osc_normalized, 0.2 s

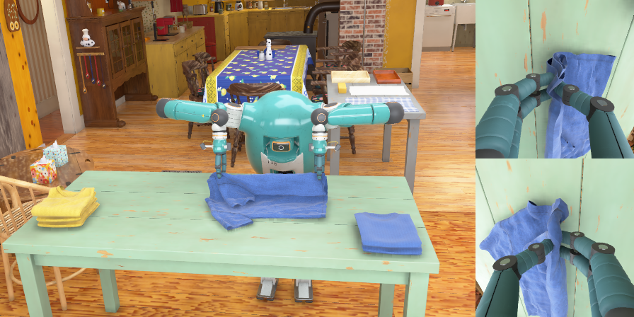R 472 -227 881, 26 0 -97, -97 -1 -26, 1, tips 0 -9 144, 12 9 146, -12 9 145. L 467 176 881, 24 1 -97, 97 0 24, 0, tips 0 6 143, 12 -8 144, -12 -7 144. Base. Camera 2314 183 1661, -92 -17 -35, -16 99 -4

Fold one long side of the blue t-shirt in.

[-0.120, -0.003, -0.113, 0.007, 0.038, 0.000, 1.00, 0.000, 0.000, 0.000, 0.000, 0.000, 0.000, 0.000, 0.000, 0.000, -0.121, 0.001, -0.113, 0.008, 0.035, 0.000, 1.00, 0.000, 0.000, 0.000, 0.000, 0.000, 0.000, 0.000, 0.000, 0.000, 0.000, 0.000, 0.000]
